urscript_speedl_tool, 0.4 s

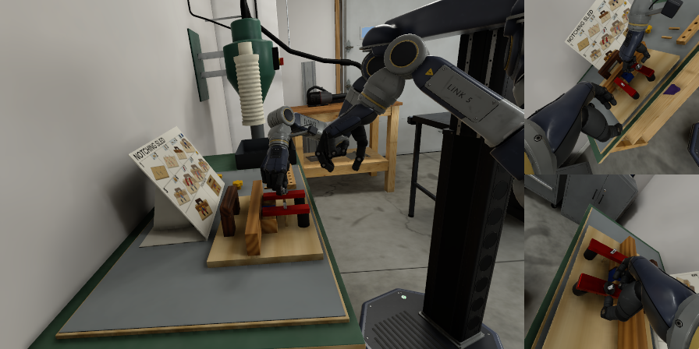R 27 331 751, -1 100 -2, -29 -3 -96, 22, tips 17 21 107, 17 73 108, 6 44 73, -10 40 64, -22 40 58. L 160 201 580, 0 100 -1, 94 0 -34, 38, tips 15 -20 124, 24 -73 125, 7 -73 125, -10 -40 66, -21 -39 60. Base. Camera 417, -4 33 94, 99 11 0

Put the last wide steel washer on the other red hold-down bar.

speedl(in_tool([-0.043, -0.036, -0.053, -0.02, 0.01, 0.17]), a=5) # right
rq_move(195) # right
set_thumb([0.000, 0.000, 0.000]) # right
set_index([0.000, 0.000, 0.000]) # right
set_middle([0.000, 0.000, 0.000]) # right
set_ring([0.000, 0.000, 0.004]) # right
set_little([0.000, 0.000, 0.000]) # right
speedl(in_tool([0.000, 0.000, 0.000, 0.00, 0.00, 0.00]), a=5) # left
rq_move(152) # left
set_thumb([0.000, 0.000, 0.000]) # left
set_index([0.000, 0.000, 0.000]) # left
set_middle([0.000, 0.000, 0.000]) # left
set_ring([0.000, 0.000, 0.000]) # left
set_little([0.000, 0.000, 0.000]) # left
set_base([0.000, 0.000, 0.000])
